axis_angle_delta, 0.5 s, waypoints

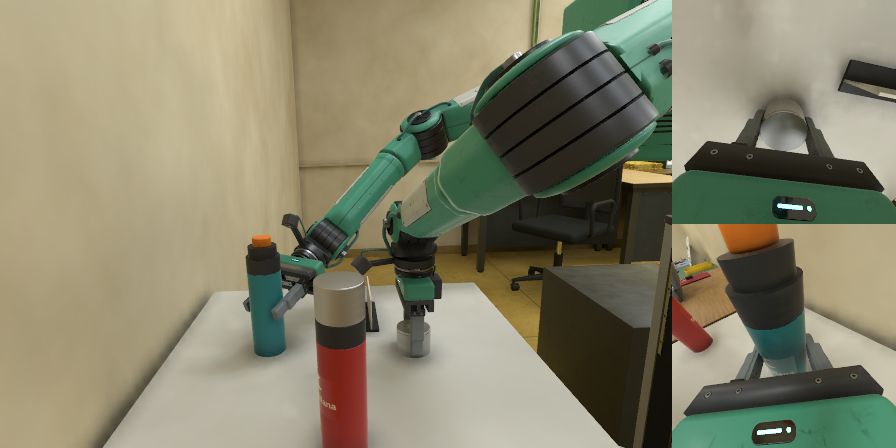R 707 250 84, 35 87 -34, 93 -37 0, 57. L 452 212 22, 0 0 -100, 19 -98 0, 57. Camera 439 885 388, 20 -95 -23, -98 -20 -4

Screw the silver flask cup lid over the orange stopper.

right position: 0.0 -0.1 -0.1; rotation: -0.19 0.72 -0.67 0.5; gripper: 4.0
left position: 0.5 0.1 5.1; rotation: 0.10 -0.86 -0.50 0.4; gripper: 4.0
